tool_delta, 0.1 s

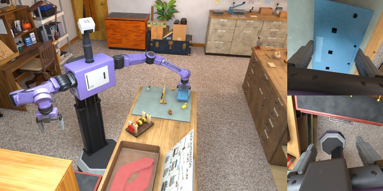R -503 796 867, 0 100 0, -99 0 -15, 94. L 351 1082 1632, 0 100 0, 98 0 -22, 92. Base. Camera 1130, 0 56 83, 100 1 0

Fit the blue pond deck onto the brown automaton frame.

R500501500 L471484473500500502490 B500500500
